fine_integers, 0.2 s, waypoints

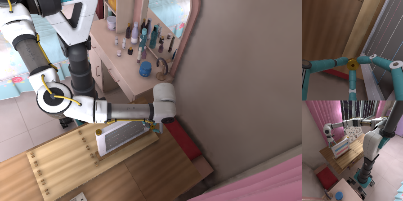R 525 135 215, -3 4 -100, -99 14 4, 20, tips 0 -16 199, 14 8 200, -14 8 199. Base. Camera 804 -234 1109, -38 41 -83, 56 82 15
52545,13452,21450,-20561,23713,784,1950,0,-1632,19870,1449,753,19991,-1367,794,19934,0,0,0

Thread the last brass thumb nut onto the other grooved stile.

52231,13617,28400,-20612,23753,806,467,0,-1114,19745,415,222,19641,-449,392,19634,-5,1,0
